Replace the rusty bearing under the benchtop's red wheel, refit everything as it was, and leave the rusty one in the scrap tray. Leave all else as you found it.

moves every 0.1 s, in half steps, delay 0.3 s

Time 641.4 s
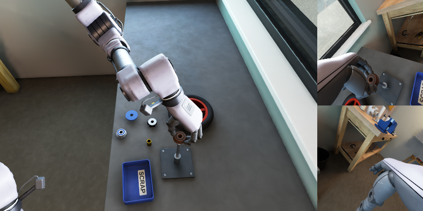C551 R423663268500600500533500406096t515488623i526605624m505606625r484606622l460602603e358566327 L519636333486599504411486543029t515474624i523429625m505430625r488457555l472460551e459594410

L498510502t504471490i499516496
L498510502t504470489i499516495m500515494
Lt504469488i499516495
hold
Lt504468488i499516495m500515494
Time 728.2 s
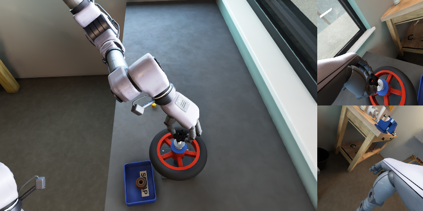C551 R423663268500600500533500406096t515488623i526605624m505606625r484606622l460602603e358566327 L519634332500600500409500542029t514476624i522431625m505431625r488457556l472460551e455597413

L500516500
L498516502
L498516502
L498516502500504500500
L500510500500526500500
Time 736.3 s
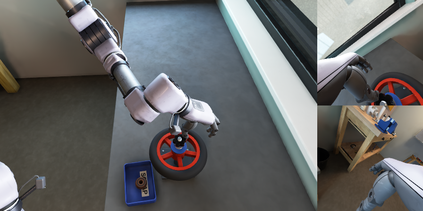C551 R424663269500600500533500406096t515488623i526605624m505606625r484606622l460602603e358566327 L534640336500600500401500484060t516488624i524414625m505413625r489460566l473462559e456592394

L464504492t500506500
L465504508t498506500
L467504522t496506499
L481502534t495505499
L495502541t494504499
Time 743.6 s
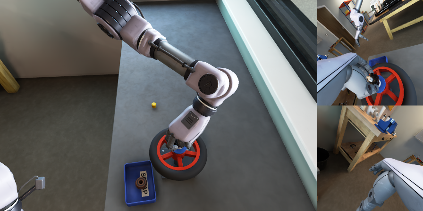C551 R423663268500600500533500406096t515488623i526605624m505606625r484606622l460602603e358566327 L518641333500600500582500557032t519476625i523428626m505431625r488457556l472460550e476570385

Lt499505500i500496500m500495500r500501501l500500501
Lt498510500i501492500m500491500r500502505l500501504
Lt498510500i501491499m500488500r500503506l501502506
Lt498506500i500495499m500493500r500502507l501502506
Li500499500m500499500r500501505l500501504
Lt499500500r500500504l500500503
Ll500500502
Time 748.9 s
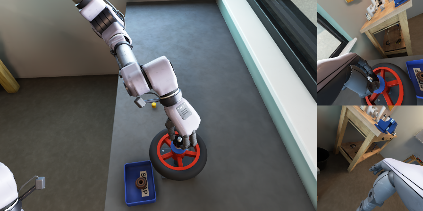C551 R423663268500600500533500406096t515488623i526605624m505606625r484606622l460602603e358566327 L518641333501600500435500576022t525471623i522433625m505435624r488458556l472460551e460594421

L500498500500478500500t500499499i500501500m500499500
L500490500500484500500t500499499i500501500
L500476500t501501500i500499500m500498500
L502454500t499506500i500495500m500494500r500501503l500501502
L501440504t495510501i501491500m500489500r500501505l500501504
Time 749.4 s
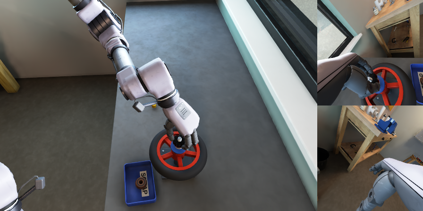C551 R423663268500600500533500406096t515488623i526605624m505606625r484606622l460602603e358566327 L518641333500600500424500565029t524475624i523429626m505432625r488458556l472460551e457596419

L496454515500496500500t493511501i501490500m500488500r500501505l500501504
L490478534500492500500t492499501i500503500m500501500r500501508l500502507
L480508560500486502500t496489499i499509499m500508499r500501505l500501505
L474526584500482500500t497497500i500501500m500501500r500501504
L471540592500480500500t499499500i500499500m500499500l500500501
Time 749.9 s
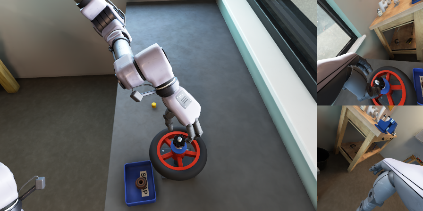C551 R423663268500600500533500406096t515488623i526605624m505606625r484606622l460602603e358566327 L518630334500600500422500563049t519484624i523420626m505421625r488459561l473461555e461593421

L471544592500478500500t500501500i500501500m500500501
L471546592500478502500t501483496i499510498m500509498r500500498l500500499
L470548596500478502500t500499500i500501500m500501500r500499500l500501500
L470548598500478500500t500501500i500500501m500501500l500500501
L470548597500478500500t499509502i500497501m500498501r500500501l500500501
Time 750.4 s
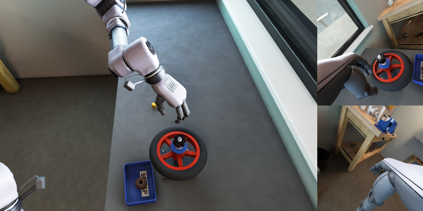C551 R423663268500600500533500406096t515488623i526605624m505606625r484606622l460602603e358566327 L510639358500600500412500547031t515475624i523429625m505428625r489460566l473462559e459588447

L469546593500480500500
L471546592500478502500
L471550592500478502500t500501500
L473558590502480500500
L476566575502484500500
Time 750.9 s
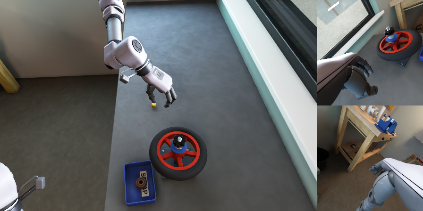C551 R423663268500600500533500406096t515488623i526605624m505606625r484606622l460602603e358566327 L503651383500600499404500529035t515478625i523428625m505428625r489460566l473462560e454580466

L480574560500486500500
L488564537500490500500
L494544515
L500522502
L500508500
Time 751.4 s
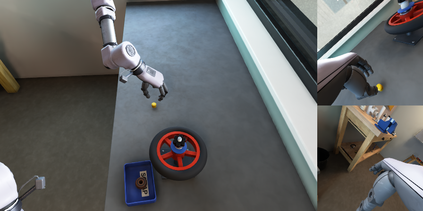C551 R423663268500600500533500406096t515488623i526605624m505606625r484606622l460602603e358566327 L497667400500600500401500516035t515478624i523428625m505428625r489460566l473462560e444581472

L500502500
hold
hold
L500508500
L500516500
L500530498
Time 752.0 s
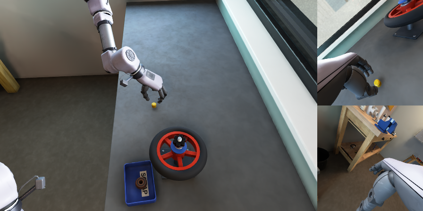C551 R423663268500600500533500406096t515488623i526605624m505606625r484606622l460602603e358566327 L497671401500600500401500515035t515478624i523428625m505428625r489460566l473462560e440585470

L500536498t500498500i500502500m500501500
L498534498t500494500i499505500m500505500
L498524498t500491500i499509500m500508500
Lt500489500i499510500m500510500
L502504500t500490500i499508500m500511500
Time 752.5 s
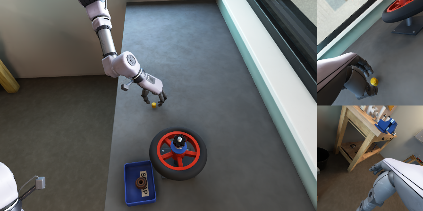C551 R423663268500600500533500406096t515488623i526605624m505606625r484606622l460602603e358566327 L497678401500600500401500515031t515476624i523430625m505430625r489460566l473462560e436589466

Lt500496500i499506500m500505500
Lt501498499i500502499m500500499l500500499
Lt501496498r500500498l500500498
Lm500500499r500500497l500500497
L500498500
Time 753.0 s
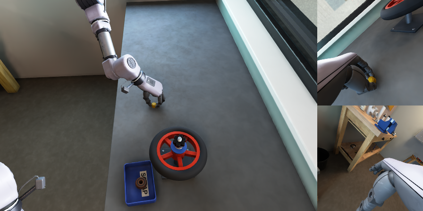C551 R423663268500600500533500406096t515488623i526605624m505606625r484606622l460602603e358566327 L497679400500600500401500515015t515469625i522439626m505439626r489460566l473462560e436590465

L500484500r500499498l500499498
L500466500
L502436498
L504414489
L511406468
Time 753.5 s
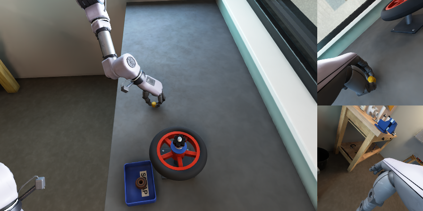C551 R423663268500600500533500406096t515488623i526605624m505606625r484606622l460602603e358566327 L497677401500600500401500515015t515468624i522438625m505438625r489459563l473462556e436590466

L517412446
L524428427
L528440414
L528450406
L530454404
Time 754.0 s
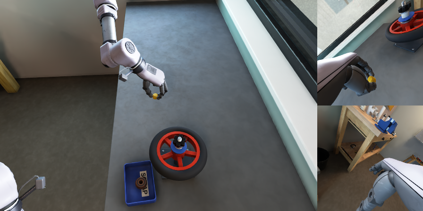C551 R423663268500600500533500406096t515488623i526605624m505606625r484606622l460602603e358566327 L499656393501600500401500515015t515468624i522438625m505438625r489459562l473461556e447580471

L530458404
L532458403
L530458405
L530456404
L530456404
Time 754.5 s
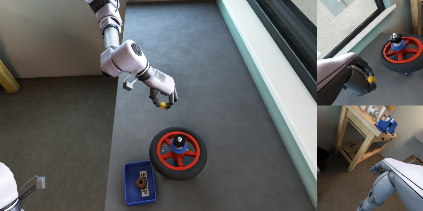C551 R423663268500600500533500406096t515488623i526605624m505606625r484606622l460602603e358566327 L507644369500600500401500515015t515468624i522438625m505438625r489459562l473461556e452590452

L530458404
L528464406
L526472414
L520490438
L512506465
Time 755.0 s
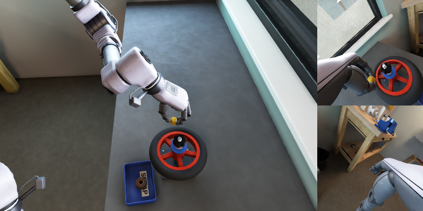C551 R423663268500600500533500406096t515488623i526605624m505606625r484606622l460602603e358566327 L515633344500600500401500515015t515468624i522438625m505438625r489459562l473461556e453598423

L504512487
L501506496
hold
Lt499497499r500500499
hold
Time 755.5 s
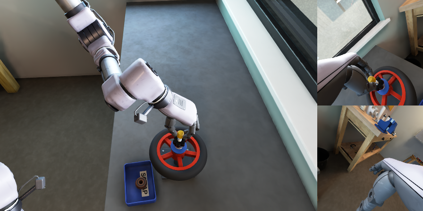C551 R423663268500600500533500406096t515488623i526605624m505606625r484606622l460602603e358566327 L518632333500600500401500515015t515468624i522438625m505438625r489459562l473461556e452598406

hold
L500506500498500502500
L498514498
L498516500
L498516500t501498500
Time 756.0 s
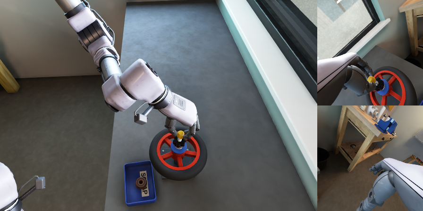C551 R423663268500600500533500406096t515488623i526605624m505606625r484606622l460602603e358566327 L518632333500600500401500515015t514468624i522438625m505438625r489459561l473461556e452598406

L500514500t500499500i500501500m500501500
L500512500t500501500i500499500m500499500
hold
L500502500t500501500i500499500m500498500
Lt500501500i500498500
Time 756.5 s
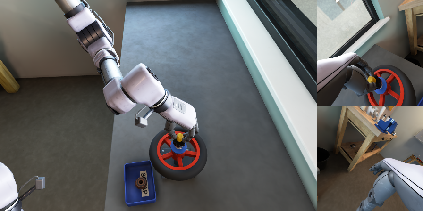C551 R423663268500600500533500406096t515488623i526605624m505606625r484606622l460602603e358566327 L518636333499600500401499515016t514469624i522438625m505438625r489459561l473461556e451598406

L500500500500500502500t500503500i500496500m500497500
Lt500504500i500495500m500497500
L500500500m500497500r500501502l500501502
L500498500t501502500r500501503
L500490500500500498500r500501504l500501503
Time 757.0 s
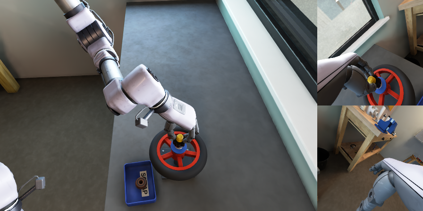C551 R423663268500600500533500406096t515488623i526605624m505606625r484606622l460602603e358566327 L518637333498600500401499515022t514471624i522435625m505435625r489459561l473461556e451598406

L502480500t501497500i500502500m500502500
L502476500t501498500i500503500
L502476500t501488497i500506498m500505498r500500499l500500499
Lt500499500i500501500m500501500r500500501l500499500
L500494500500500498500t500499500i500501500m500501500r500500501
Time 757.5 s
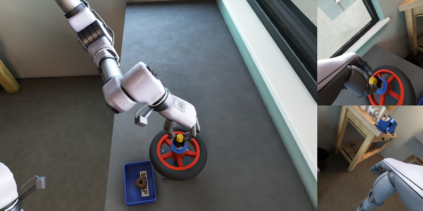C551 R423663268500600500533500406096t515488623i526605624m505606625r484606622l460602603e358566327 L518634333499600499401499515024t515472624i522433625m505433625r489460566l473463559e451598406

Lt501488496i499507498m500507498r500500499l500500499
Lt500502500i500500501m500500501r500499500l500500501
Lt500501501i500501501m500502501
Lt499504502i500501501m500502501r500500501l500500501
Lt500500501i499505500m500505500
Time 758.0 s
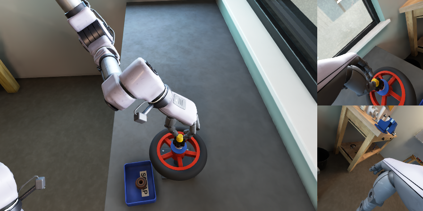C551 R423663268500600500533500406096t515488623i526605624m505606625r484606622l460602603e358566327 L518631333500600499401500515007t516462622i522440624m505440624r489460565l473462559e452598406

Lt500497501i499505500m500505500
Li500505500m500505500
Lt500496500i499506500m500505500
Lt500495500i499506500m500505500
Lt500495500m500504500
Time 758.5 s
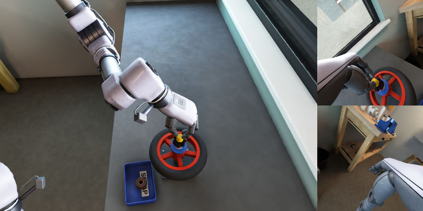C551 R423663268500600500533500406096t515488623i526605624m505606625r484606622l460602603e358566327 L518631333500600499401500515007t515465624i521443626m505443625r489460566l473462560e452598406

Lt500495500
L500504500t501490497i500506498m500505498r500500499l500500499
L500508500t503475489i499514494m500512494r500500497l500500498
L500514500t504473487i499516493m500513493l500500497
L500516500t502482492i499511495m500508496r500500497
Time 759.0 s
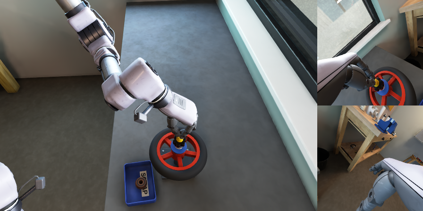C551 R423663268500600500533500406096t515488623i526605624m505606625r484606622l460602603e358566327 L518632333500600499401500515000t515459625i521448626m505450625r489460566l473462559e452598406

L500518502t502486494i499511496m500505497r500500497l500500498
L500526502t502492497i499508498m500502499l500500498
L499532504502500502500t501494498i500506498m500501499r500499498
L497536505t502493498r500499500l500499499
L495540505r500500501l500500501
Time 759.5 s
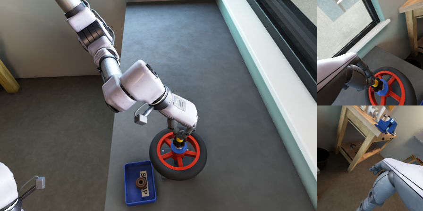C551 R423663268500600500533500406096t515488623i526605624m505606625r484606622l460602603e358566327 L519633332501600499401501515000t514459624i521451625m505453624r489460561l473462556e451598406

Lm500501500r500500502
hold
Lr500500501l500500501
Lm500501499
hold
L493536509
